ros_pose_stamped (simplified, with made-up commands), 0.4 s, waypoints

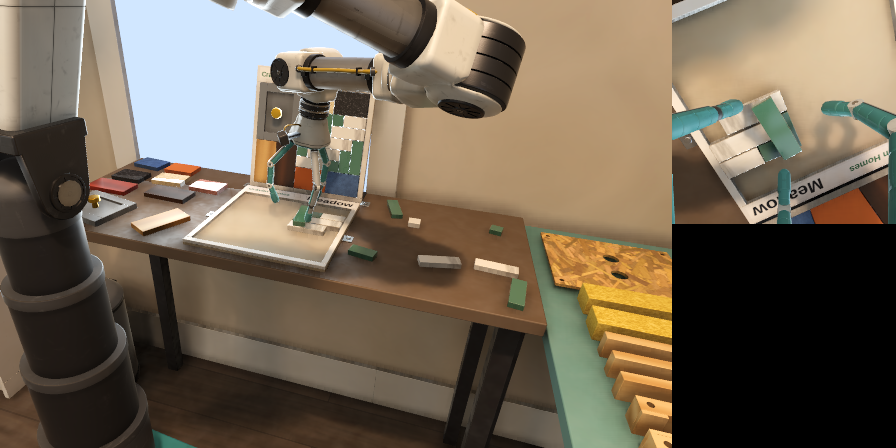R 469 -163 57, 2 14 -99, 73 67 11, 97, tips 0 -57 200, 45 26 199, -48 28 199. Base. Camera -345 -524 477, 84 28 -47, 34 -94 5
pose: {position: {x: 0.4686, y: -0.1635, z: 0.0569}, orientation: {x: -0.400, y: -0.914, z: -0.069, w: 0.019}}
gripper: {position: 0.0967}
thumb: {thumb_x: 0.0000, thumb_y: -0.0565, thumb_z: 0.1995}
index: {index_x: 0.0454, index_y: 0.0260, index_z: 0.1994}
middle: {middle_x: -0.0478, middle_y: 0.0279, middle_z: 0.1995}
base: {forward: 0.0000, left: 0.0000, turn_left: 0.000}

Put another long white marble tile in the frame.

pose: {position: {x: 0.4662, y: -0.3361, z: 0.0581}, orientation: {x: -0.257, y: -0.964, z: -0.060, w: -0.031}}
gripper: {position: 0.1107}
thumb: {thumb_x: 0.0000, thumb_y: -0.0615, thumb_z: 0.1995}
index: {index_x: 0.0526, index_y: 0.0306, index_z: 0.1994}
middle: {middle_x: -0.0538, middle_y: 0.0309, middle_z: 0.1995}
base: {forward: -0.0001, left: 0.0000, turn_left: 0.000}
